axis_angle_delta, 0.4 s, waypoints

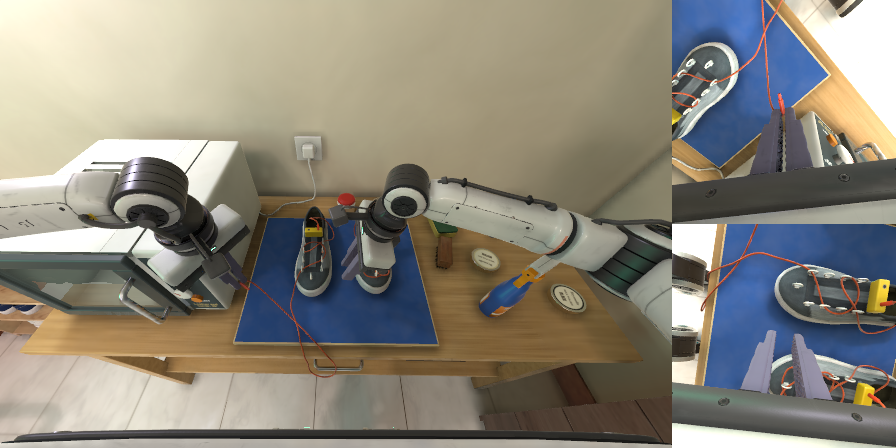R 424 -27 140, 7 28 -96, 100 2 8, 22. L 375 200 180, 12 -1 -99, -80 59 -10, 5. Base. Head 0 49. Camera 148 0 609, 66 0 -75, 0 -100 0

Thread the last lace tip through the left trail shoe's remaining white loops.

right position: 0.0 0.0 0.0
left position: 1.3 -1.6 7.9; rotation: -0.10 0.11 0.99 29.7; gripper: 0.0
base: 0.0 0.0 0.0
head: -0.1 -0.1
